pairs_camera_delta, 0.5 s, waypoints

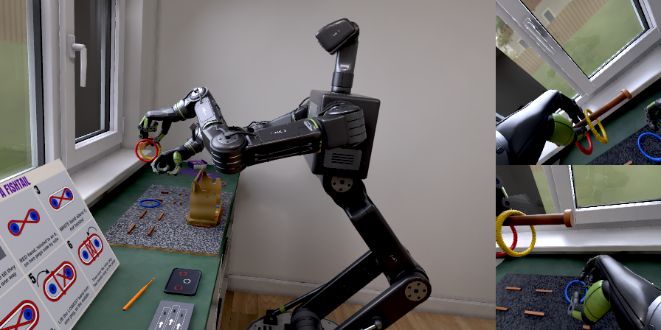R -304 39 1378, -20 86 -47, -97 -13 18, 11, tips 18 28 107, 18 66 108, 6 43 74, -10 40 66, -21 39 59. L -318 -80 1240, -44 87 22, 89 45 2, 9, tips 15 -34 125, 23 -58 125, 6 -58 125, -10 -43 56, -22 -42 51. Base. Camera 515, 10 -97 -24

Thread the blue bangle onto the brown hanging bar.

R: position x=-11 y=+56 z=+27 rotation rx=+17.8 ry=-11.9 rz=-3.7 grip=+1 thumb thumb_x=+0 thumb_y=+0 thumb_z=+0 index index_x=+0 index_y=-1 index_z=+0 middle middle_x=+0 middle_y=+0 middle_z=+0 ring ring_x=+0 ring_y=+0 ring_z=+0 little little_x=+0 little_y=+0 little_z=+0 | L: position x=+0 y=+0 z=+0 grip=-9 thumb thumb_x=+0 thumb_y=-12 thumb_z=-4 index index_x=-1 index_y=+5 index_z=-2 middle middle_x=+0 middle_y=+6 middle_z=-3 ring ring_x=+0 ring_y=+0 ring_z=+0 little little_x=+1 little_y=+1 little_z=+1 | base forward=+0 left=+0 turn_left=+0.0
